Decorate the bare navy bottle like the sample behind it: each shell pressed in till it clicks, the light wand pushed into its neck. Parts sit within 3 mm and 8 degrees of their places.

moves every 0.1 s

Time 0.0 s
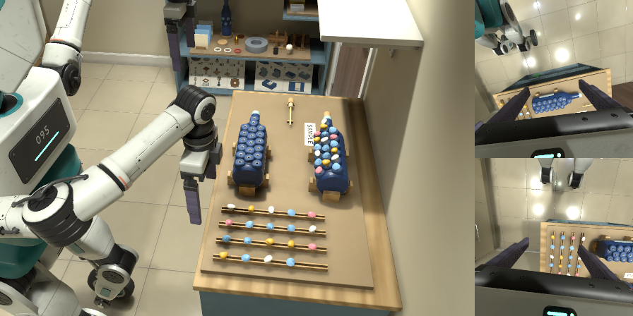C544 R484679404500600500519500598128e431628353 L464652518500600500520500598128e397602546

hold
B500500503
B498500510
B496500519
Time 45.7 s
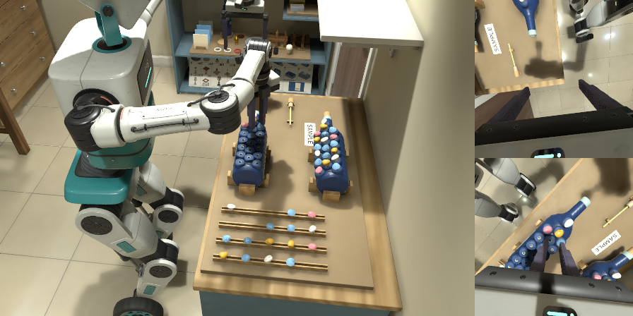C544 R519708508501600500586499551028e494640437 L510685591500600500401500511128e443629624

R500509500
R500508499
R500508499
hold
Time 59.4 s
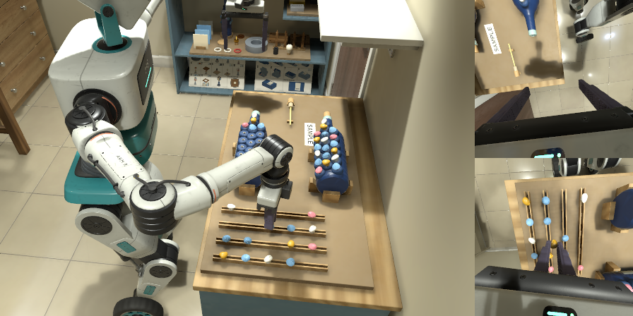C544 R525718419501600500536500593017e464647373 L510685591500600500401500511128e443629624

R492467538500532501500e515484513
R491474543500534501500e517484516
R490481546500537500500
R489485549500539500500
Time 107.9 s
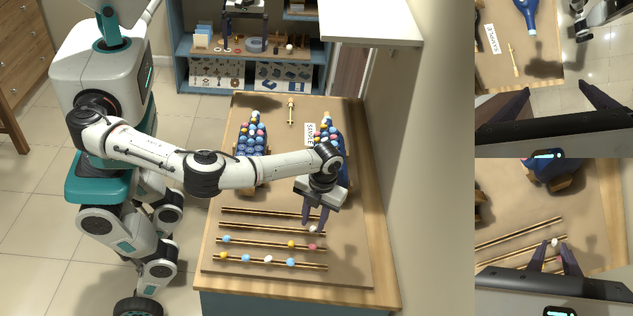C544 R556732423500600500583500444036e486652398 L510685592500600500401500511128e443629624

R501512500
R500508500
hold
hold
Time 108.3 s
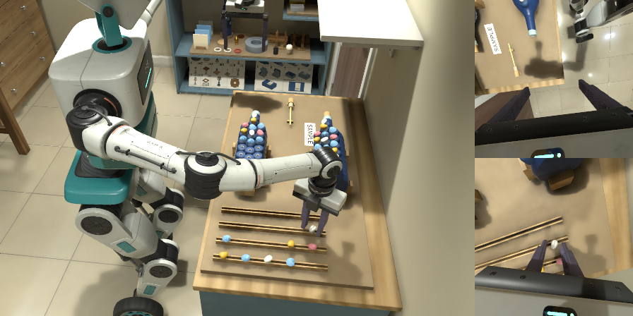C544 R556735423500600500583500444036e486653399 L510685592500600500401500511128e443629624

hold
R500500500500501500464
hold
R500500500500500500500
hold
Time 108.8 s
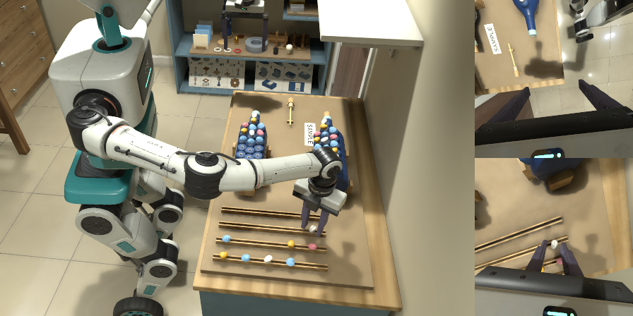C544 R556735423500600500583500444030e486653399 L510685592500600500401500511128e443629624

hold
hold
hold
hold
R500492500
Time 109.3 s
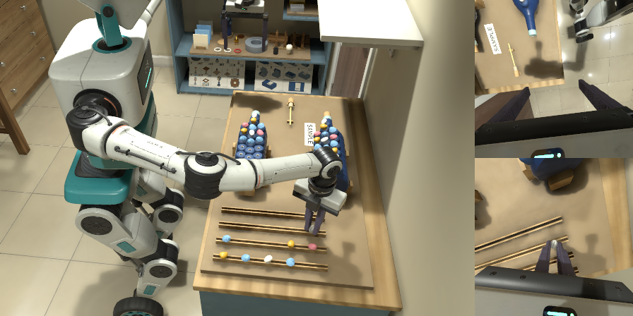C544 R556735423500600500583500444015e486653399 L510685592500600500401500511128e443629624

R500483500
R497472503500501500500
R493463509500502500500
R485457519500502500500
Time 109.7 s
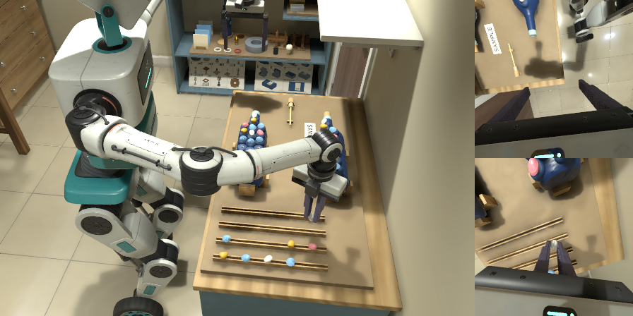C544 R554721426501600500582500442016e485648397 L510685592500600500401500511128e443629624

R476458529500502501500
R469466536500503501500
R465474541500504501500e496483497
R463481545500504501500e498485501
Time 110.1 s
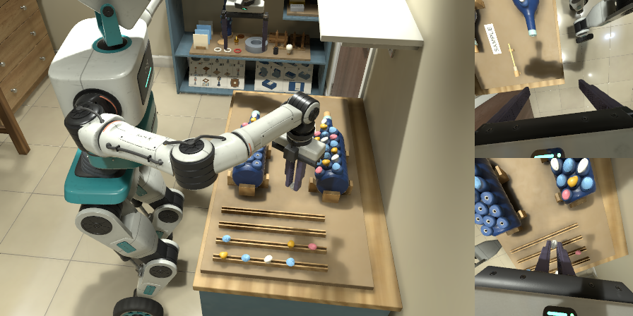C544 R542707440501600500579499439015e482639393 L510685592500600500401500511128e443629624

R462487547500503501500e501489505
R461492547501503501500e504491509
R461494547501503501500
R461497548501503501500
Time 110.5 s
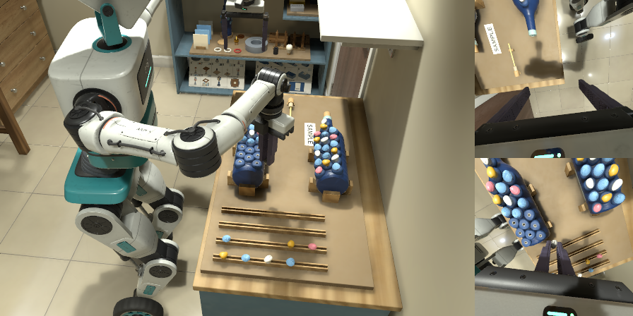C544 R522703463501600500576499435015e483634397 L510685592500600500401500511128e443629624

R461498547501503501500
R464499543500503501500
R469501538500502500500
R477506528
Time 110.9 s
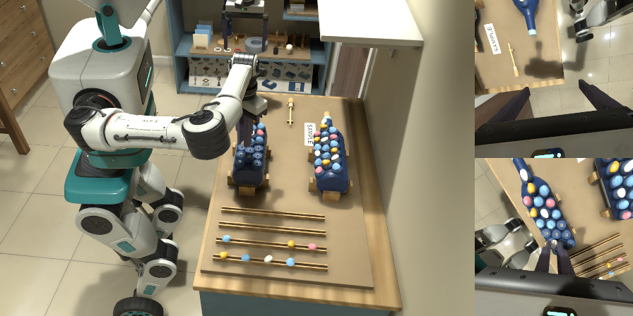C544 R507703481501600499573499432015e488632407 L510685592500600500401500511128e443629624

R485509518
R493508509
R498505502
R500503500
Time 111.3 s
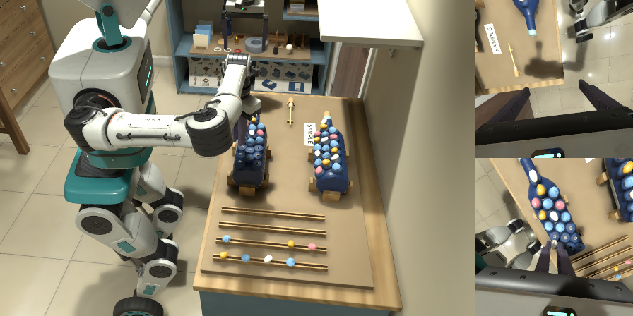C544 R504706484500600500573500432015e489633411 L510685592500600500401500511128e443629624

hold
hold
hold
R504503504
R508507508
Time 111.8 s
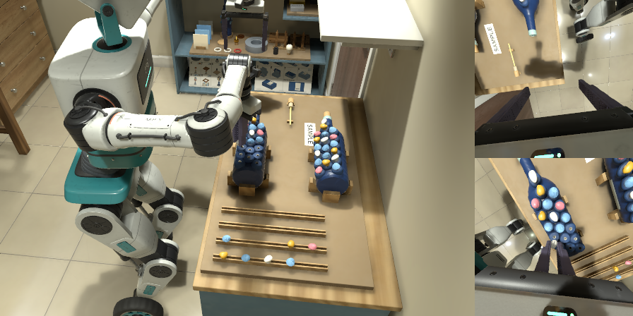C544 R504706484500600500573500432015e489634411 L510685592500600500401500511128e443629624

R507508506
R503506502
R500506500
R499507500
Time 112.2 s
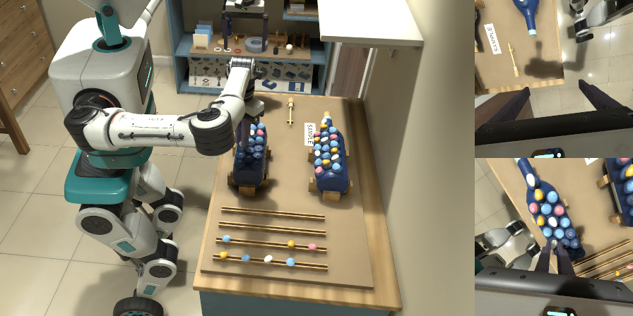C544 R506709486500600500573500432015e490635413 L510685592500600500401500511128e443629624

R500508499
R500509500
R500510499
hold
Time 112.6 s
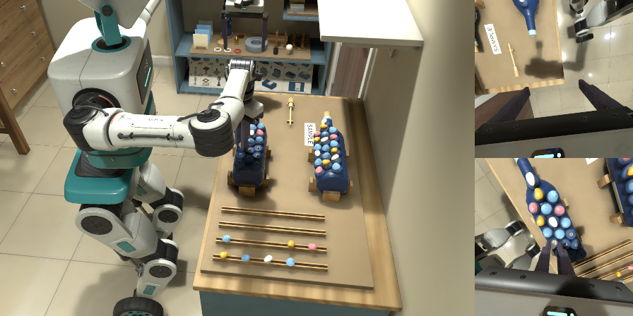C544 R506711487501600500573500432015e490636413 L509685591500600500401500511128e443629624

hold
R500505499
R500501499499500501510
R500500499500500501505
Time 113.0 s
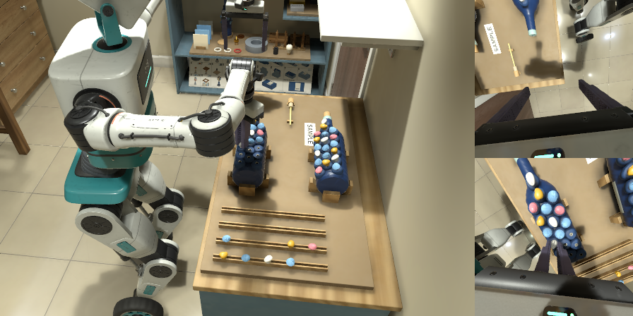C544 R506710486500600500573500432015e490636413 L510685592500600500401500511128e443629624

R500500499500500500500
hold
hold
hold
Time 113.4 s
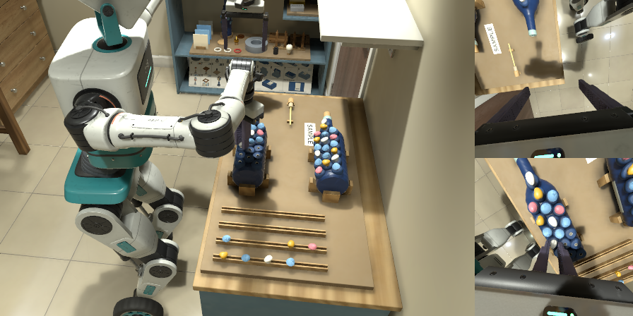C544 R506711486500600500573500432020e490636413 L510685592500600500401500511128e443629624

hold
hold
R500492499
R501486495
R506487482500497500500
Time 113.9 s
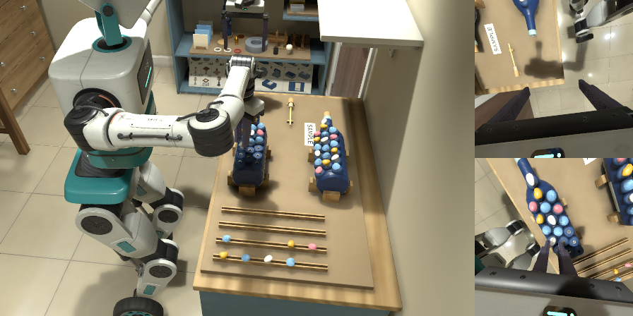C544 R507707484500600500574500433020e490635412 L510685592500600500401500511128e443629624

R513492467500493500516e489496473
R519497454500490500500
R523500447500488500500
R524503445499487500500
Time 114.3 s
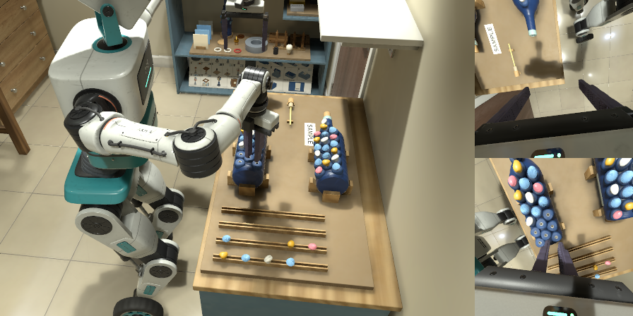C544 R516705463500600501584500445033e484635397 L510685592500600500401500511128e443629624

R524504445499487500500
R525505445499486500500
R525507445500485500500
R524510445500486500500
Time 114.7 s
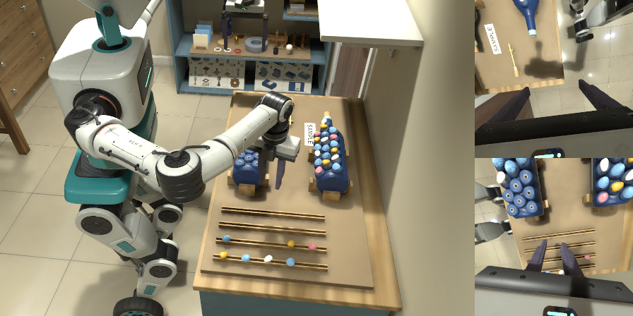C544 R527708439500600501593501464036e476639385 L510685592500600500401500511128e443629624

R524513446499486500500e488505486
R523518448499486500500
R522523451499488499500
R518529460499490499500
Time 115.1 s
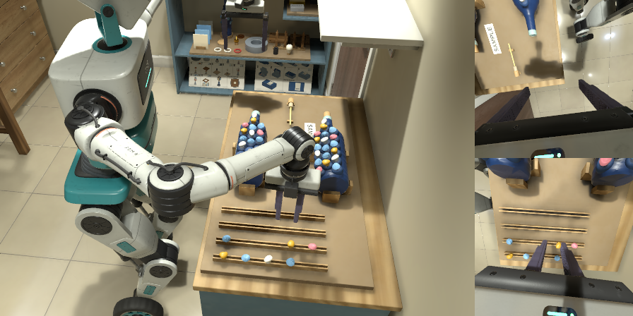C544 R537717416500600500598500483036e472643380 L510685592500600500401500511128e443629624

R513532472499491499500
R507528485500494499500
R503522494
R501514498
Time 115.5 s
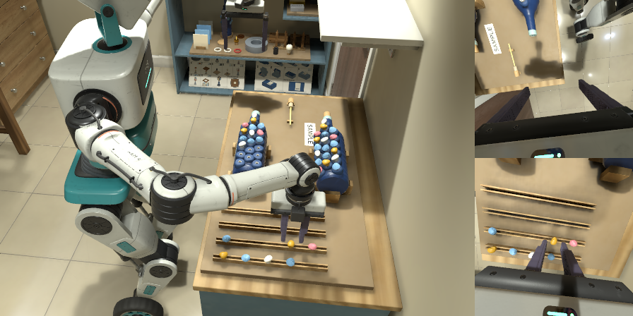C544 R540729410500600500599500490036e472649380 L510685592500600500401500511128e443629624

R500508500
hold
hold
hold
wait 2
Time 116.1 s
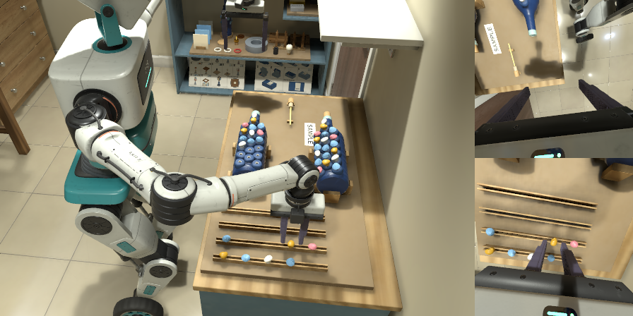C544 R540730410500600500599500490036e472650380 L510685592500600500401500511128e443629624

R500507500
R500513500
R500513500
R500508500
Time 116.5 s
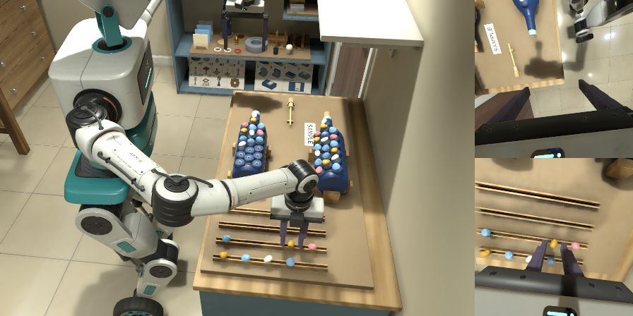C544 R540734410500600500599500490036e473651380 L510685592500600500401500511128e443629624

hold
hold
R500500500500500500464
hold
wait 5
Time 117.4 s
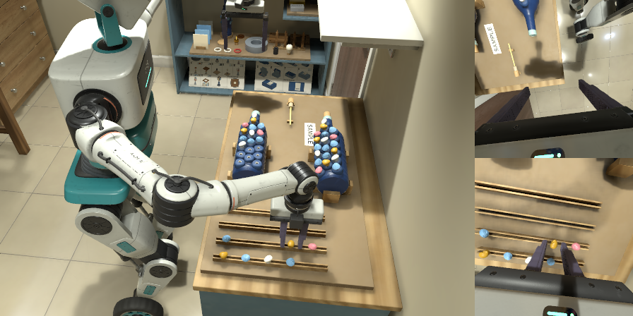C544 R540735410500600500599500490028e473652380 L510685592500600500401500511128e443629624

hold
hold
hold
hold
hold
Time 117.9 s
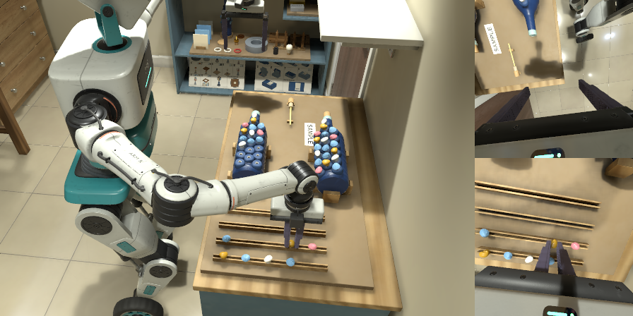C544 R540734410501600500599499490016e473651380 L510685592500600500401500511128e443629624

R499496501
R499487501
R500473504500497500500
R498463508500493501500
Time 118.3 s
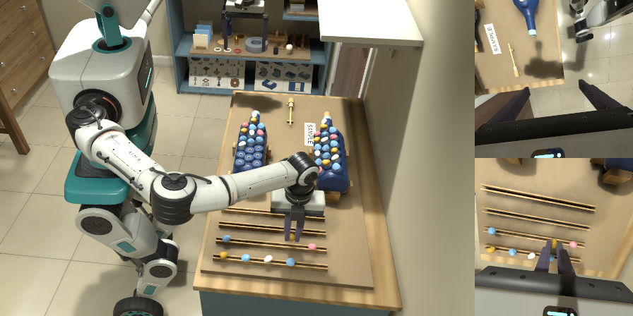C544 R540726412500600500600500493016e472649380 L510685592500600500401500511128e443629624

R495458519500490501500e502481503
R492458531500488500500e503479505
R490464540499487500500
R489472547500487501500
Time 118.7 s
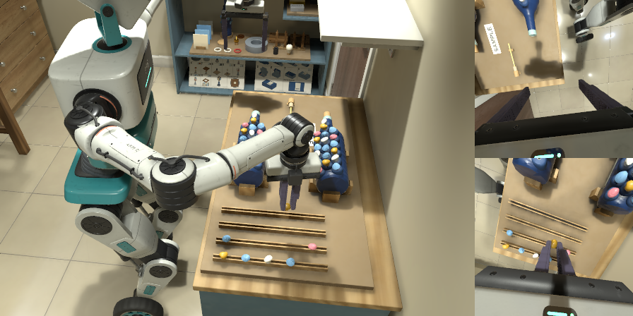C544 R536709426501600500599500512016e474641382 L510685592500600500401500511128e443629624

R488479552500486501500
R487485554500486500500
R486490555501486500500
R487493556501486500500
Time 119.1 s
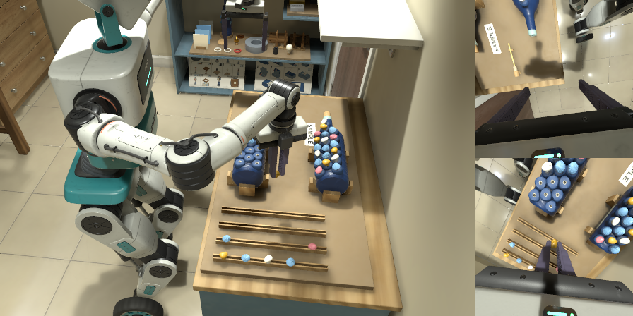C544 R530702450500600500594500533016e481637391 L510685592500600500401500511128e443629624

R487496556500487500500e517494530
R487498555500488501500e517494534
R488500551501490500500e514495532
R489502545501492500500e511499528
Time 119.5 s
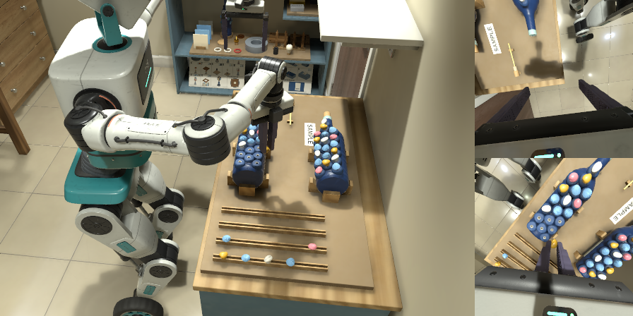C544 R524702474500600499587500549016e488635406 L510685592500600500401500511128e443629624

R492505533501495500500
R495509521
R498508510
R500505502
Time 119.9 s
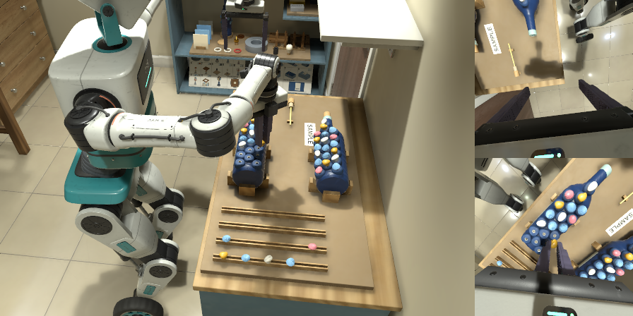C544 R522705482500600500586500551016e491636414 L510685592500600500401500511128e443629624

hold
R500501499
hold
R500500500
R499500501
R497503505
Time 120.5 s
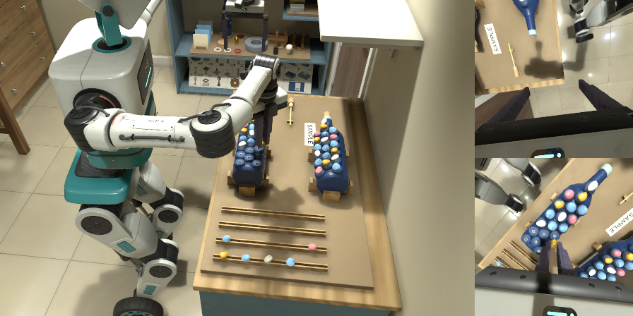C544 R522705482500600500586500551016e491637413 L510685592500600500401500511128e443629624

R495506509
R496507507
R498507503
R500507500
